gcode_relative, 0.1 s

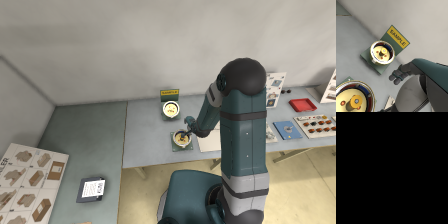R 442 165 990, 3 1 -100, 93 36 4, 70, tips 15 4 124, 23 89 125, 6 90 125. Base. Head 14 55. Camera 10 191 1758, 56 14 -82, 24 -97 0

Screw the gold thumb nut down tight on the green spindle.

M2
